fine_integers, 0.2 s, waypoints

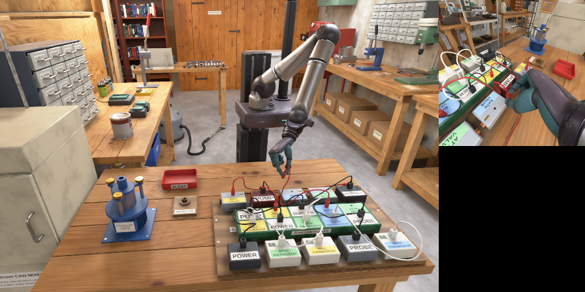R 486 -43 126, 52 4 -85, 19 -98 8, 2, tips 15 35 124, 16 59 125, 6 44 65, -10 41 58, -21 41 53. Base. Camera 1284 -421 670, -88 14 -45, 16 99 -1
48626,-4303,12591,29844,3211,8519,196,1515,3480,12433,1600,5938,12539,648,4415,6505,-968,4149,5804,-2139,4055,5279,0,0,0

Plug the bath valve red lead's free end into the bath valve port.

51223,-2211,11810,29259,2825,11411,0,1614,4074,12232,1699,5443,12339,639,4411,6488,-1052,4229,5722,-2101,4039,5272,35,-39,1
